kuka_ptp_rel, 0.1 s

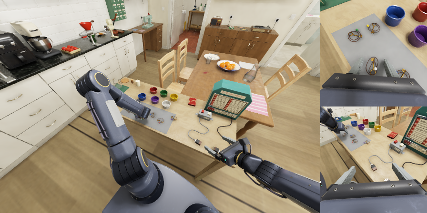R joints -4 15 -4 137 92 26 28, 394 -64 969, 43 68 -59, 86 -50 6, 110. L joints 55 34 27 124 54 -48 132, 390 478 828, 32 52 -79, 85 -52 0, 60. Torso joints 503. Camera 37 46 1515, 55 38 -74, 57 -82 0

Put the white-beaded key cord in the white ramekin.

L: PTP_REL {A1 0.01, A2 0.59, A3 -0.11, A4 -0.10, A5 -0.56, A6 -0.30, A7 0.41}
